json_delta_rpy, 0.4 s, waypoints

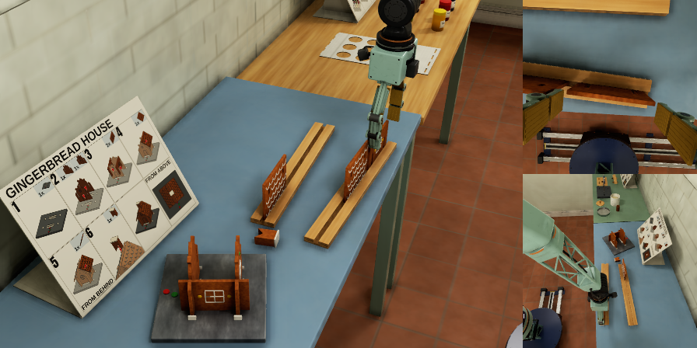R 677 8 98, 1 -1 -100, -7 -100 0, 142. Base. Camera 367 1457 993, 34 -74 -58, -91 -41 -1

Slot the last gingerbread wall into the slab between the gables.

{"arm": {"position": {"x": -0.4, "y": -0.2, "z": -11.6}, "rotation": {"roll": 0.0, "pitch": -0.3, "yaw": 0.0}}, "base": {"forward": 0.0, "left": 0.4, "turn_left": 0.0}}
